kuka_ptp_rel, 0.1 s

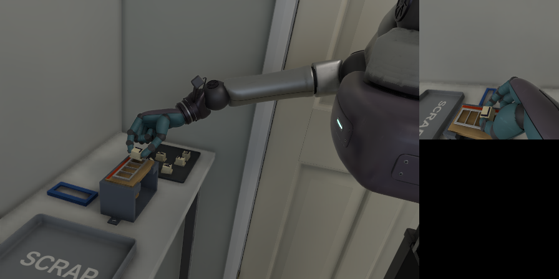R joints 88 114 71 89 -49 32 -22, 527 -98 123, 6 75 -66, 99 1 10, 8, tips 15 31 123, 15 64 125, 6 45 62, -10 43 56, -22 42 51. Torso joints 871. Base. Camera 223 472 465, 22 -88 -42, -95 -29 12

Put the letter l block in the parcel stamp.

PTP_REL {A1 -0.16, A2 -0.21, A3 -0.42, A4 -0.23, A5 0.96, A6 -0.24, A7 -0.83}
GRIP(0.0)
